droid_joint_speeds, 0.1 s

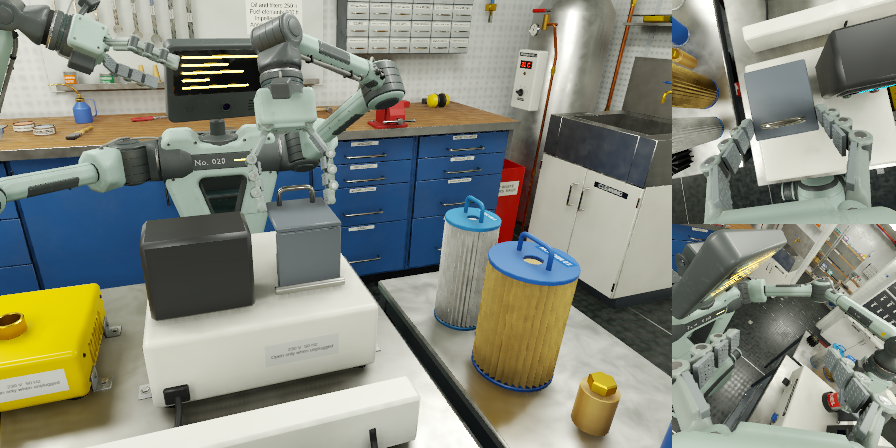R joints 91 45 -25 104 -38 89 -34, 335 -96 357, -18 89 -41, 87 34 35, 116. L joints 127 22 -97 75 -78 91 -128, 644 70 207, 41 0 -91, 0 -100 0, 90. Torso joints 278. Camera 1268 -69 450, -87 28 -40, 30 95 1

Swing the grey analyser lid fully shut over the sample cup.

[0.00, 0.00, 0.00, 0.00, 0.00, 0.00, 0.00, 0.00, 0.00, 0.00, 0.00, 0.01, 0.00, 0.00, 0.00, 0.07, 0.001]
